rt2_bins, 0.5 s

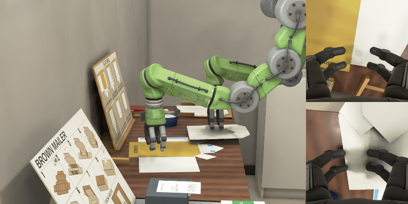R 314 -130 22, -3 -1 -100, -10 99 -1, 41, tips 18 -30 131, 18 27 130, -18 27 130, -18 -29 131. L 527 197 41, -2 -5 -100, -29 96 -4, 48, tips 18 34 135, 18 -31 131, -18 -31 131, -18 31 131. Base. Camera 359 1881 617, 10 -97 -24, -99 -10 0

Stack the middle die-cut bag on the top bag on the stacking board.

0 146 48 131 128 126 123 201 128 128 128 128 128 128 128 128 128 128 128 128 65 183 136 132 94 158 166 128 129 128 128 129 128 128 129 128 128 127 128 128 128 128
